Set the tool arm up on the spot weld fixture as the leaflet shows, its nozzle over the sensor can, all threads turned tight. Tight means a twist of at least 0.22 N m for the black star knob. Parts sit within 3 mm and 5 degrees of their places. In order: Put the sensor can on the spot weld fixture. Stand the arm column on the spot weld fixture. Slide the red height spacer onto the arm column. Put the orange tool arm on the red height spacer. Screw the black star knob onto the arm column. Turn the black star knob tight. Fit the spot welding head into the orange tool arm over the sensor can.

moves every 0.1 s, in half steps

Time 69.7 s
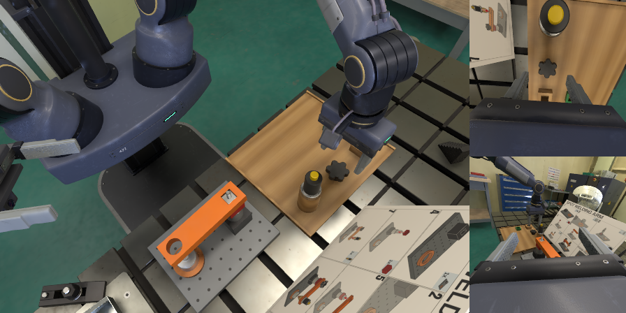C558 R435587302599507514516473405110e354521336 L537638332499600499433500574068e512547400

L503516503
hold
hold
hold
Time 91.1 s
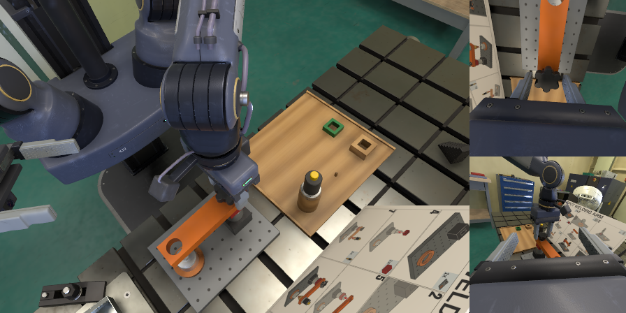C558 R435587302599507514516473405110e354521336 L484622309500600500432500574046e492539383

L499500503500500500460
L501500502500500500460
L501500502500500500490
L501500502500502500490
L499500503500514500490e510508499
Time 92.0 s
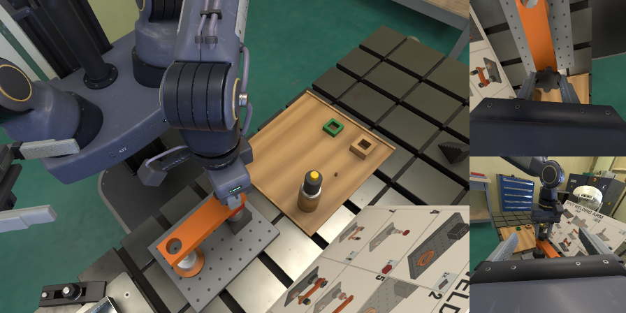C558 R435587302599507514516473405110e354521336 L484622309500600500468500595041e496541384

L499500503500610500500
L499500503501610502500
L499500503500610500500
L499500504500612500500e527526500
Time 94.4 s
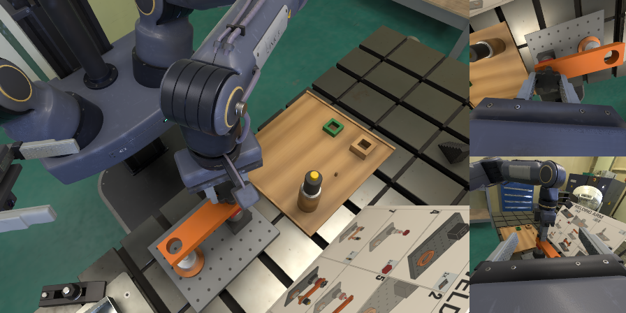C558 R435587302599507514516473405110e354521336 L484622309500600500405500469041e516569380

L499500503500522500500
L499500503500506500500
hold
L501500502
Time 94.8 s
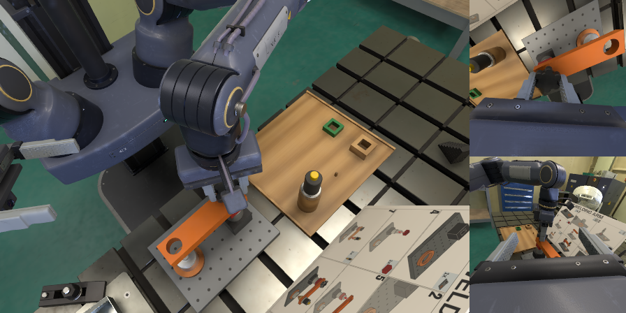C558 R435587302599507514516473405110e354521336 L484622309500600500402500479041e516569380

hold
L501500502500500500515
hold
hold
hold
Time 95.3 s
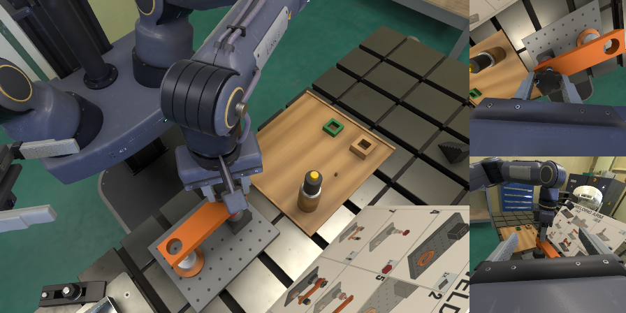C558 R435587302599507514516473405110e354521336 L484622309500600500402500479054e516570380

hold
L499498503
L499498503500488500500
L499498503500466500500
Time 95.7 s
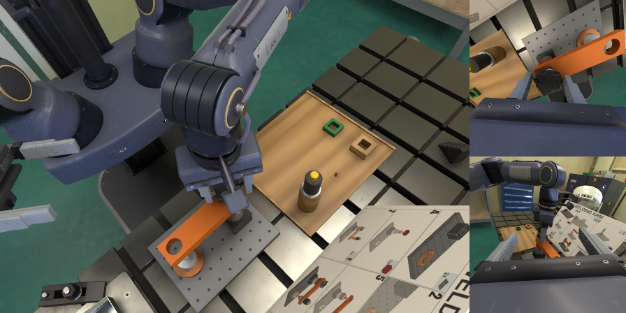C558 R435587302599507514516473405110e354521336 L484622309500600500403500476056e516569380

L499498503500438500500e498492501
L499498503500412500500
L501500502500396500500
L501498502500388500500e491480505
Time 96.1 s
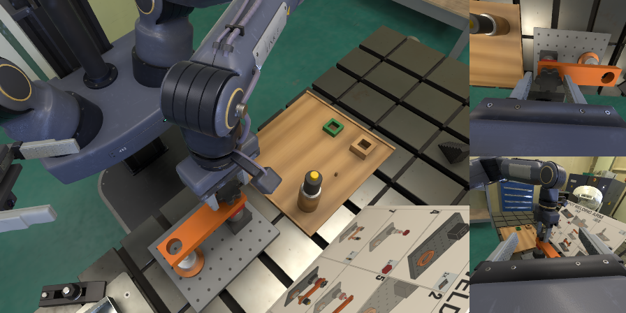C558 R435587302599507514516473405110e354521335 L484623310500600500432500426056e515566381

L499498503500390500500
L498498501500388500500
L498498501500386500500e490478503
L501498502500390500500
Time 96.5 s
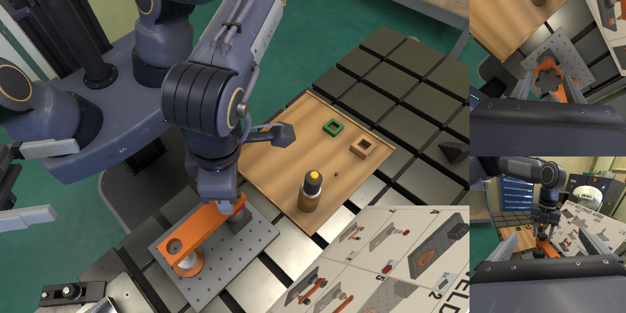C558 R435587302599507514516473405110e354521336 L484622309500600500507501400056e513561382

L501498502500390500500
L499498503500388500500e487478504
L499498503499388498500
L499500503500388500500
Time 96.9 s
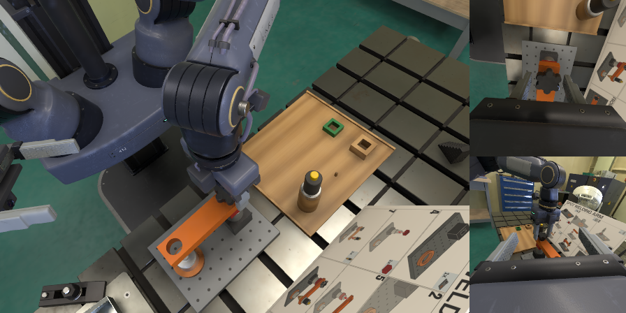C558 R435587302599507514516473405110e354521336 L484622309500600500576500435056e510556383

L499498503500388500500e484478503
L501498502500386500500
L501498502500388500500
L501498502498390501500e484478503
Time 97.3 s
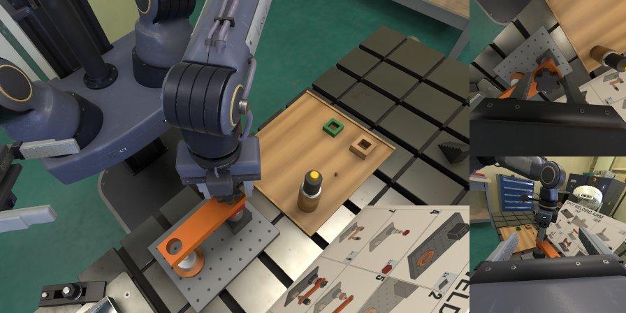C558 R435587302599507514516473405110e354521336 L484622309500600500599500511056e506551383

L499498503500390500500
L499498503500390500500
L501498502500388500500e481480500
L501498502500390500500
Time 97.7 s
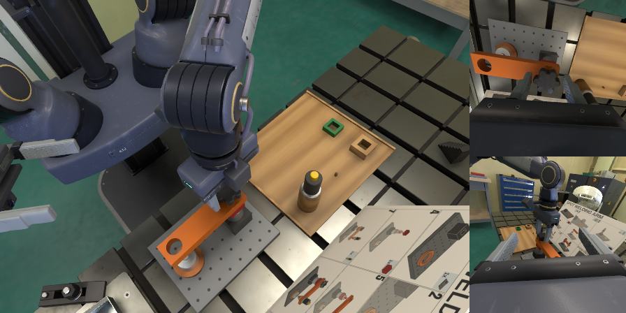C558 R435587302599507514516473405110e354521336 L484622309500600500562500579056e502546384

L501500502500388500500
L498498501499388498500e477482501
L499498503500388500500
L499498503498388501500
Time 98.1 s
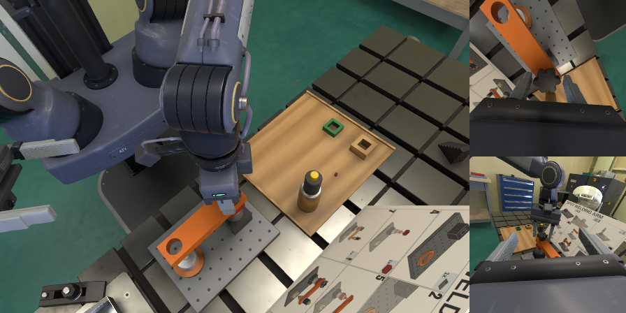C558 R435587302599507514516473405110e354521336 L484622309500600500485500599056e497542384

L501498502498402501500
L501498502500424500500
L501498502500450500500
L499498503500476500500
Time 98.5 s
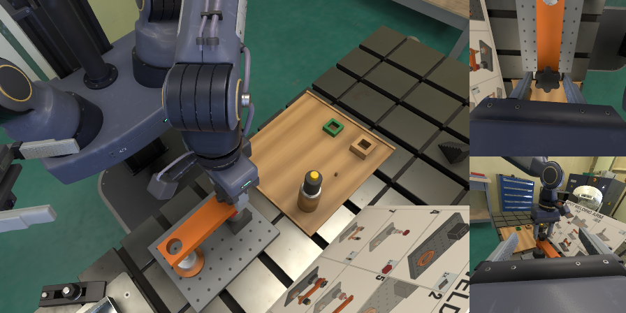C558 R435587302599507514516473405110e354521336 L484622309500600500434500575056e493539383

Le506504498
hold
L501500502499502498460
L499498503499502498460
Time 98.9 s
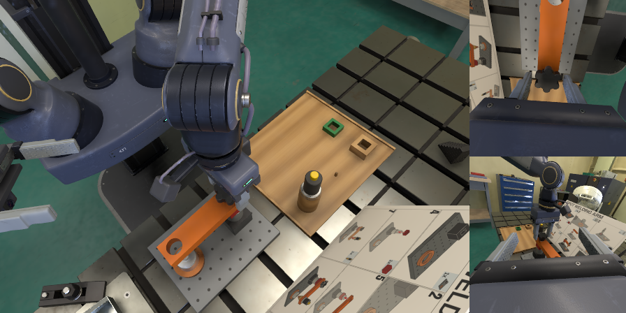C558 R435587302599507514516473405110e354521336 L484622309500600500432500574056e494539383

L499498503500500500460
hold
L501500502500500500460
L499500503500500500490
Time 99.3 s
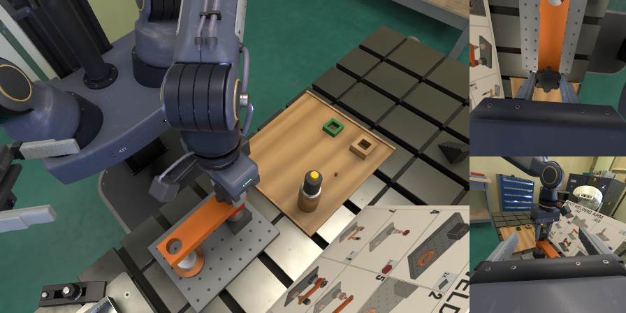C558 R435587302599507514516473405110e354521336 L484622309500600500432500574041e494539383

L501500502500512500490
L501500502500534500490
L501500502500562500500
L499500503500588500500
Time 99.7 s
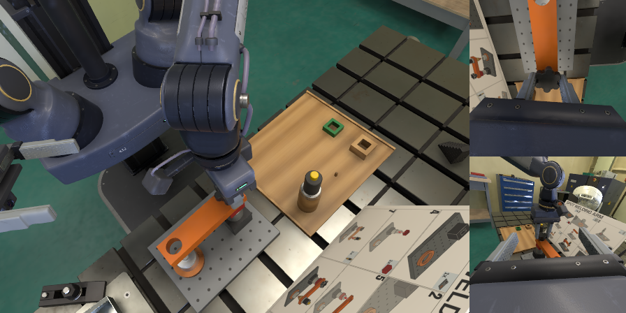C558 R435587302599507514516473405110e354521336 L484622309500600500452500588041e495540383

L499500503500604500500e528520502
L499500503500610500500
L499500503501614502500
L499500503501612502500
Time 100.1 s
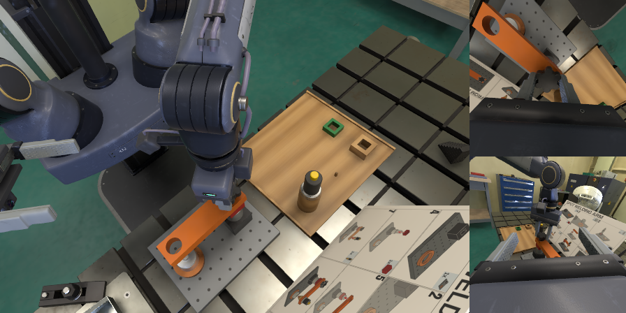C558 R435587302599507514516473405110e354521336 L484622309501600500527500596041e500544383

L499500504501610502500e528526502
L499500504501612502500
L499500504501612502500
L499500503501610502500e522526497
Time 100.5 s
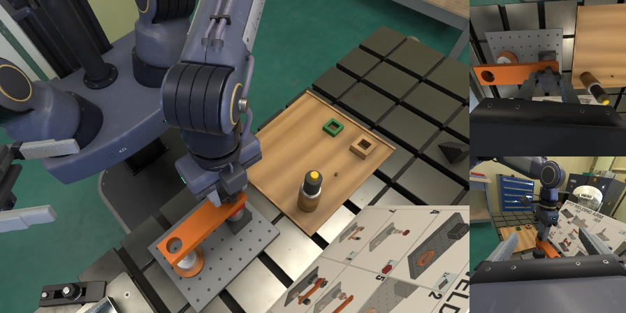C558 R435587302599507514516473405110e354521336 L484622309500600500588500548041e504549383

L499500504501612502500
L499500504501610502500
L499500504501612502500e522528497
L499500504500614500500
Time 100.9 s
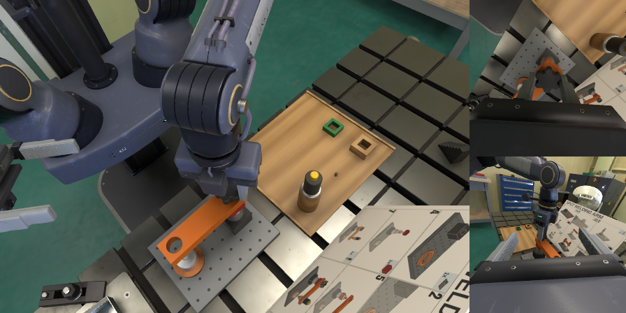C558 R435587302599507514516473405110e354521336 L484622309500600500595500469041e508554383

L499500504501612502500
L499500504503610501500e517530495
L499500504502612499500
L499500504502610499500
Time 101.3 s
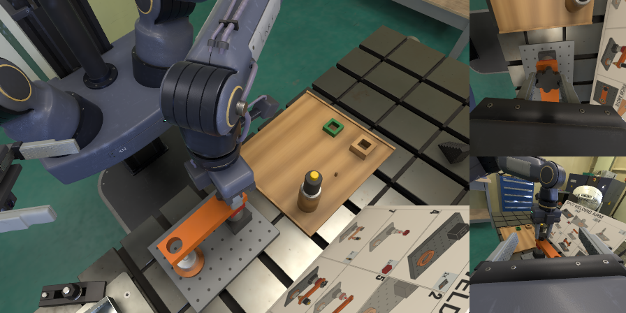C558 R435587302599507514516473405110e354521336 L484622309500600500544499410041e512559382

L501500504502612499500e515530493
L501500504503612501500
L501500504503614501500
L501500504500612500500e511526494
